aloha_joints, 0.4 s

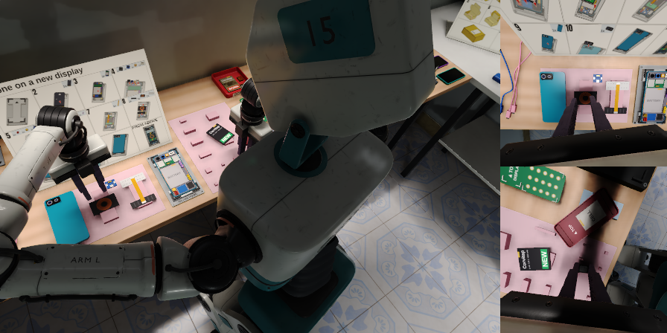R joints 117 36 -118 133 -81 67 1, 306 -131 851, 0 0 -100, -100 2 0, 23. L joints 116 56 -115 105 -77 83 -137, 446 286 896, 0 0 -100, -5 -100 0, 30. Torso joints 288. Base. Camera -91 364 1665, 35 -47 -81, -69 -71 12
[2.016, 0.970, -2.009, 1.839, -1.346, 1.448, -2.392, 0.24, 2.043, 0.631, -2.061, 2.330, -1.422, 1.174, 0.023, 0.18, 0.288, 0.000, 0.000, 0.000]

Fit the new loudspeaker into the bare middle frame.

[2.020, 0.910, -2.044, 1.805, -1.329, 1.408, -2.075, 0.24, 2.067, 0.370, -1.963, 2.184, -1.306, 1.182, 0.193, 0.15, 0.288, 0.000, 0.000, 0.000]
